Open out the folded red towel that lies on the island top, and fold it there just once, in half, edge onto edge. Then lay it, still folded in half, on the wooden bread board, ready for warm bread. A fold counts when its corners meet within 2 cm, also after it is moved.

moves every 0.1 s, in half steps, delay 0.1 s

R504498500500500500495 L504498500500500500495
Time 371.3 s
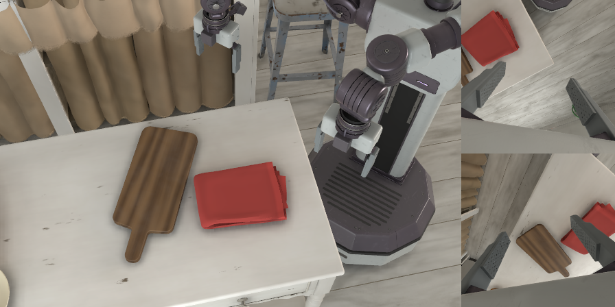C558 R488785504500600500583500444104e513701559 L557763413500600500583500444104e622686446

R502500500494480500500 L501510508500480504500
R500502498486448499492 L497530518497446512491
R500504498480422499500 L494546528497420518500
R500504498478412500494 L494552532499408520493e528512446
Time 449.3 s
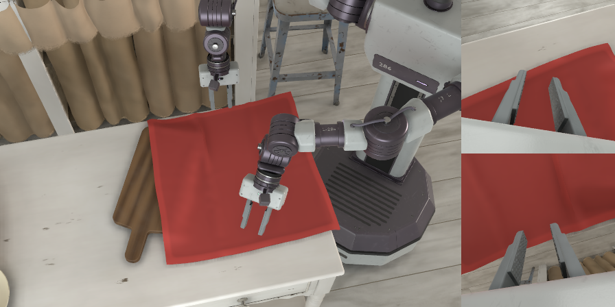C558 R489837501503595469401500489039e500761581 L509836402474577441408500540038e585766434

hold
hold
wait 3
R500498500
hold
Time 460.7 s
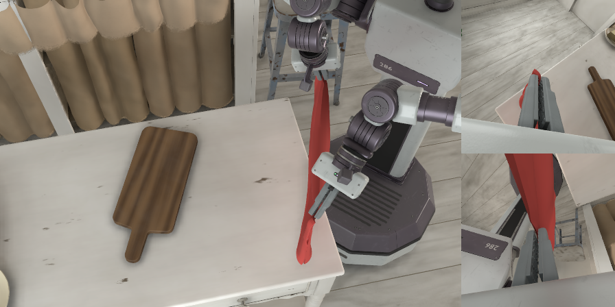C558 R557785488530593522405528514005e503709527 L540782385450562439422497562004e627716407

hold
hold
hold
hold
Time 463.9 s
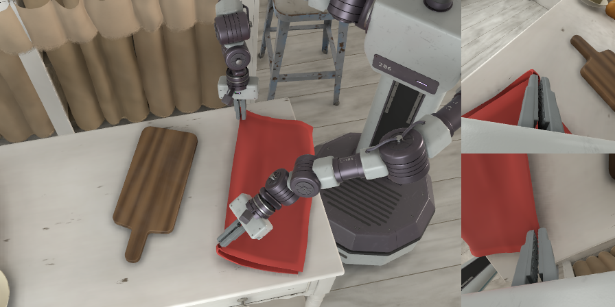C558 R503841493506596472401509511005e495756570 L485838393428554457447497585004e594770420

R462534505495506512500e504518506 L463534509498510506500e478574561
R468530504497504512500 L469530508498510506500
R480518505 L484518505
R494506502500502504500
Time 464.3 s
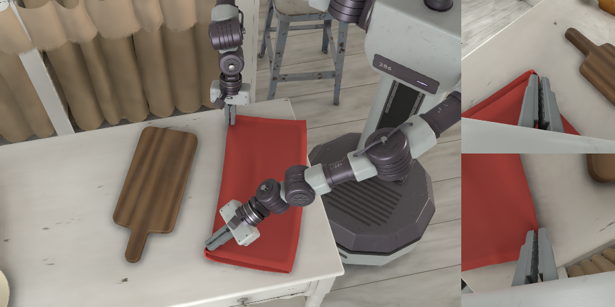C558 R495849494497595470401502515005e496759572 L477846395423551461453497588004e590783430

hold
hold
R502498498
R502498500500500500519 L504498502500500500520
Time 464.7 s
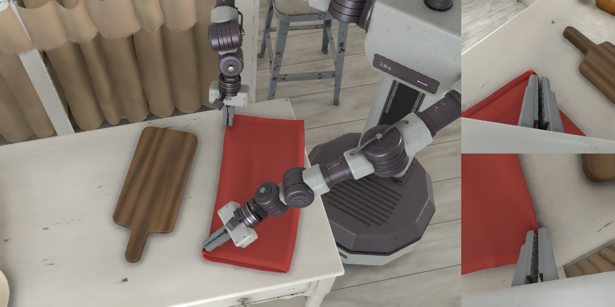C558 R494850494495595470401500516005e496759572 L476847395422550462454496589004e589785433

R502498500
hold
L506496502
hold
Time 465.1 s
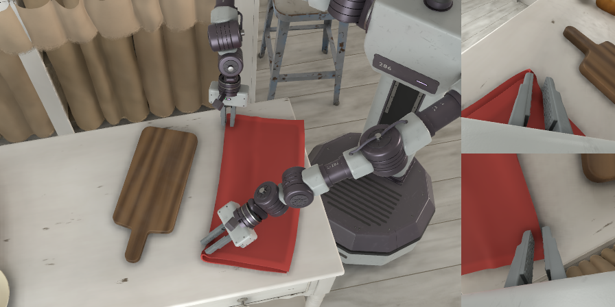C558 R494850494495595470401500516020e495759572 L476847395422550462454497589022e589785433

hold
R502484500 L506484500
R502462500 L506460502
R503442492 L518436499
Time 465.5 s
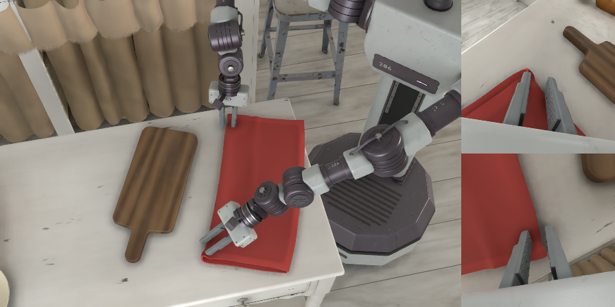C558 R494849494495595470401500515024e496759572 L476847395422550462455496589024e589784433

R503434480498500502500 L538420503500498498500
R500444466498500502503 L566422499500498496500
R500468450 L592436501502498494500
R496488442 L608452500502496494500
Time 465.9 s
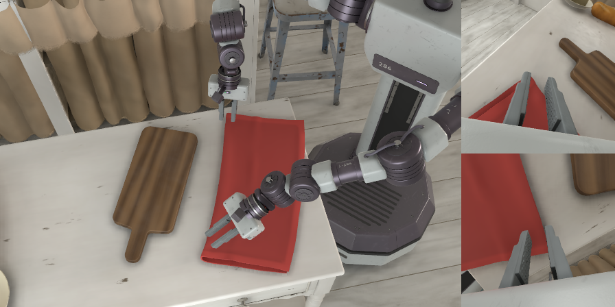C558 R493838491495595469401500516024e495757571 L482833395423551461453497588024e596771418

R496498438 L614458500504496494500
R496498438498500500500 L616458500502496494500
R496496440 L616458500503496492500e574452447
R496496440498502500503 L616458502503496492500e573452457
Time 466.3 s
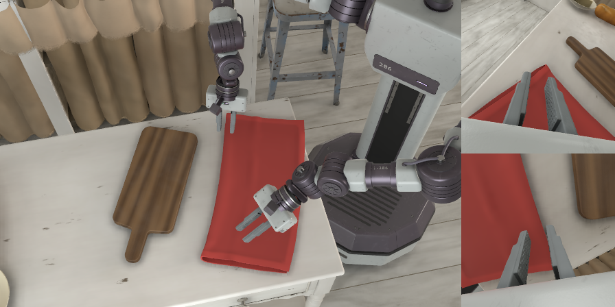C558 R492837477495595469401500516027e490753556 L505824394426554460451498587024e616758400

R496496438 L614458502505496492500e573454463
R496496438498502502504 L616460500504494494500e574454469
R496496438e493484435 L614460498502494494500e572458475
R496496440 L616462498503494492500e574458479
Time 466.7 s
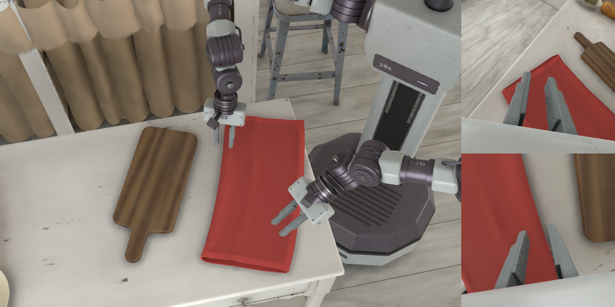C558 R491837467495595468401500516031e488751547 L524817394429558459449498586024e627751394

R494496437 L616458500503496492500e573454483
R496498440498500500500 L614460500503496492500e573450489
R496496442 L608462500503494492500e569448495
R498496450498500502503 L596468501e562456498
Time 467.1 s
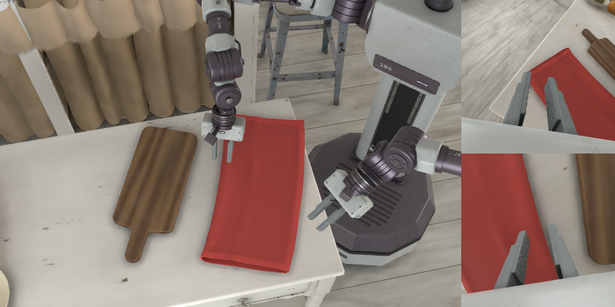C558 R490837455495594468401500517031e488748535 L546809394433561458446499584024e642742391

R499496460 L578474502502496494500
R500498474 L556484502
R501498488498502500500 L528492500
hold
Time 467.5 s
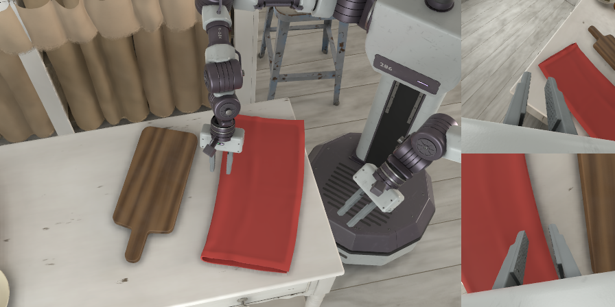C558 R489837446494594467401500517034e488747527 L562803394436563457444500583024e653734391

hold
hold
hold
hold
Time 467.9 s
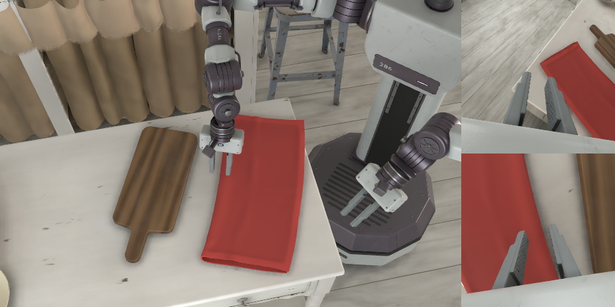C558 R489837446494594466402500517034e488748527 L562804394436564457444500583024e654734391

R505514492500498500500
R505532484500496500500
R505550482
R503554486500496500500
R505548492
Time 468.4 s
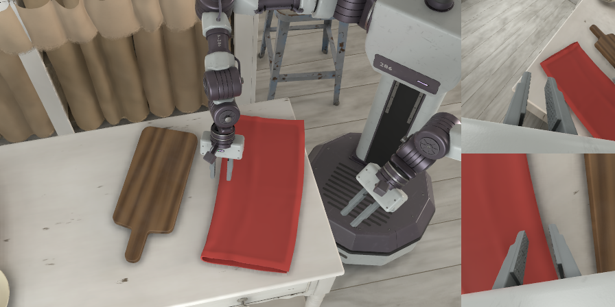C558 R489842443495594466401500516034e488750524 L562804394436564457444500583024e654734391

R502536498
R502522500
R502512502500500502466
hold
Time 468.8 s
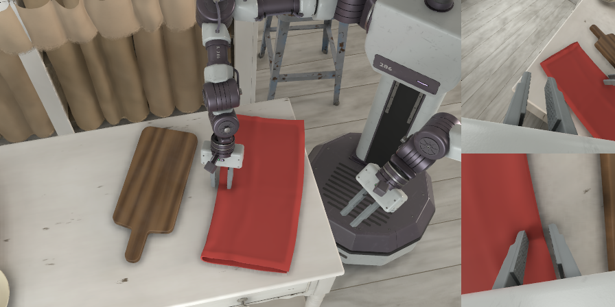C558 R489850442496594466401500514034e488755522 L562803394436564457444500583024e654734391

hold
hold
hold
hold
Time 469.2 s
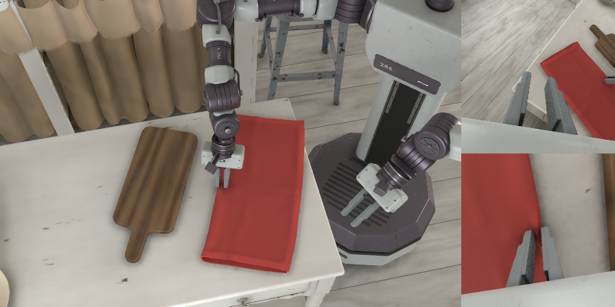C558 R489851442495594466401500514009e488755521 L562804394436564457444500583024e654734391

hold
hold
hold
hold
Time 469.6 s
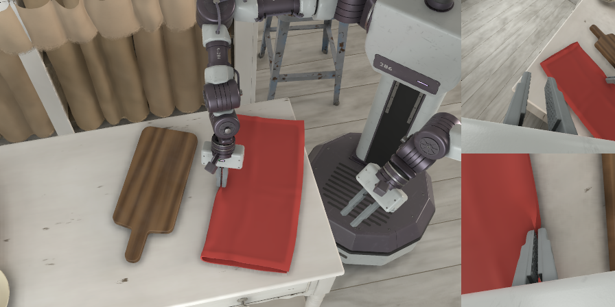C558 R489851443495594466401500514004e488755521 L562804394436564457444500583024e654734391

hold
hold
R490476501498502500500
R474452502494502502500
R450428500490506503500
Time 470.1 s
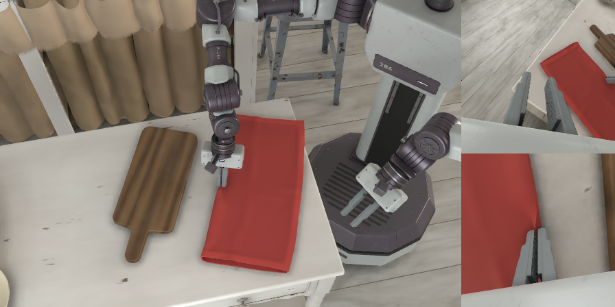C558 R489850443495594466401500515003e488755522 L562804394436564457444500583024e654734391

R434418499488510503500
R422416496486512503500e500474534
R416422496484514505500e500478528
R412428494482514505500e500484524
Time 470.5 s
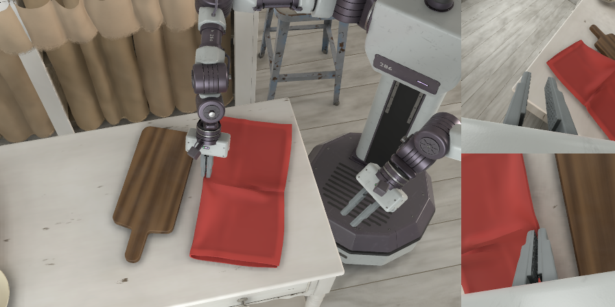C558 R477836442491591459402500520003e487750530 L562803394436564457444500583024e654734391

R408434496482516505500e501492520
R404450499481516507500e501498518
R400470501483516507500
R397490505483516507500
